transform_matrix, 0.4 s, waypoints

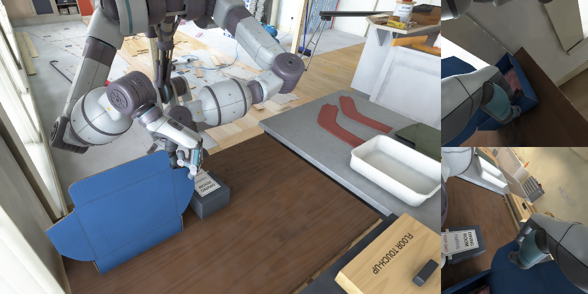R 639 -280 233, 19 -11 -98, 72 69 7, 0, tips 22 44 152, 25 72 154, 9 54 81. L 484 -315 65, 24 1 -97, -4 100 0, 0, tips 21 -41 152, 25 -66 154, 9 -56 79. Base. Camera 1116 -518 736, -63 47 -61, 58 82 3
right matrix: -0.663 0.724 0.193 0.639 0.719 0.687 -0.105 -0.280 -0.208 0.069 -0.976 0.233; gripper: 0.000; thumb: 0.022 0.044 0.152; index: 0.025 0.072 0.154; middle: 0.009 0.054 0.081
left matrix: -0.971 -0.040 0.235 0.484 -0.039 0.999 0.010 -0.315 -0.236 0.001 -0.972 0.065; gripper: 0.000; thumb: 0.021 -0.041 0.152; index: 0.025 -0.066 0.154; middle: 0.009 -0.056 0.079
base: 0.000 0.000 0.000

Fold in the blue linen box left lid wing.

right matrix: -0.688 0.698 0.200 0.638 0.694 0.713 -0.100 -0.280 -0.212 0.071 -0.975 0.233; thumb: 0.022 0.049 0.151; index: 0.025 0.068 0.152; middle: 0.009 0.056 0.079
left matrix: -0.971 -0.040 0.234 0.484 -0.038 0.999 0.011 -0.315 -0.234 0.002 -0.972 0.062; thumb: 0.023 -0.050 0.150; index: 0.026 -0.058 0.152; middle: 0.009 -0.056 0.078
